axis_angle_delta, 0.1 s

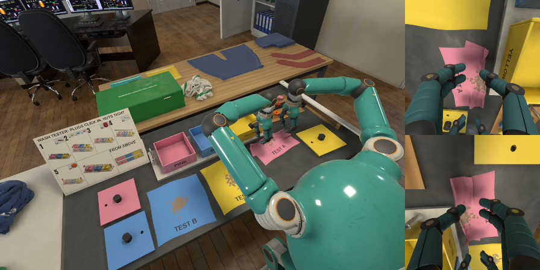R 459 -155 94, -1 0 -100, -100 0 1, 24, tips 0 -21 146, 12 20 146, -12 19 147. L 459 1 95, -1 0 -100, 100 0 -1, 24, tips 0 21 145, 12 -20 146, -12 -19 146. Base. Camera -79 500 850, 66 -24 -71, -42 -90 -9

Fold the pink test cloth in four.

right position: -0.7 -0.7 -0.5; rotation: -0.01 -0.02 1.00 0.8; gripper: 2.3; thumb: 0.0 0.1 0.0; index: 0.0 0.0 0.0
left position: -1.0 0.3 -0.4; rotation: 0.01 0.00 1.00 1.3; gripper: 2.2; thumb: 0.0 -0.2 0.0; index: 0.0 0.1 0.0; middle: 0.0 0.0 0.0
